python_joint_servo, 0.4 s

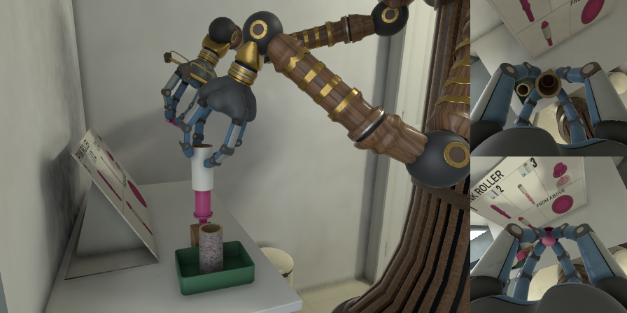R joints 24 77 -88 93 53 -72 -142, 828 43 297, 49 18 -86, -70 -51 -50, 23, tips 0 -21 178, 22 0 177, 0 22 178, -21 0 177. L joints 43 31 -49 113 27 -103 141, 739 257 241, 44 -11 -89, 45 -83 33, 46, tips 0 33 178, 34 0 178, 1 -33 178, -33 0 179. Torso joints 501. Camera 698 944 394, -4 -97 -23, -100 4 0
right.servo_j([0.413, 1.348, -1.530, 1.621, 0.927, -1.263, -2.479])
right.gripper.move(0.023)
right.move_thumb(0.000, -0.021, 0.178)
right.move_index(0.022, 0.000, 0.177)
right.move_middle(0.000, 0.022, 0.178)
right.move_ring(-0.021, 0.000, 0.177)
left.servo_j([0.758, 0.535, -0.847, 1.967, 0.464, -1.793, 2.463])
left.gripper.move(0.046)
left.move_thumb(0.000, 0.033, 0.178)
left.move_index(0.034, 0.000, 0.178)
left.move_middle(0.001, -0.033, 0.178)
left.move_ring(-0.033, 0.000, 0.179)
torso.move(0.501)

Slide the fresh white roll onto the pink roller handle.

right.servo_j([0.413, 1.348, -1.530, 1.620, 0.928, -1.263, -2.479])
right.gripper.move(0.008)
right.move_thumb(0.000, -0.012, 0.173)
right.move_index(0.014, 0.000, 0.173)
right.move_middle(-0.001, 0.008, 0.171)
right.move_ring(-0.009, 0.000, 0.171)
left.servo_j([0.782, 0.444, -0.867, 1.915, 0.397, -1.694, 2.392])
left.gripper.move(0.031)
left.move_thumb(0.000, 0.030, 0.177)
left.move_index(0.029, -0.001, 0.176)
left.move_middle(0.000, -0.028, 0.176)
left.move_ring(-0.027, 0.000, 0.176)
